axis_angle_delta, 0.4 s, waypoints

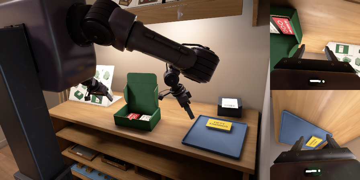R 469 -352 901, 22 -32 -92, 84 54 1, 78. L 427 136 938, 57 2 -82, -3 100 0, 70. Base. Camera -371 -579 1368, 79 50 -35, 49 -86 -12

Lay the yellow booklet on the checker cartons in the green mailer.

right position: 4.4 -8.5 -1.3; rotation: 0.02 0.02 -1.00 25.0
left position: 0.0 0.0 0.0
base: 0.0 0.0 0.0
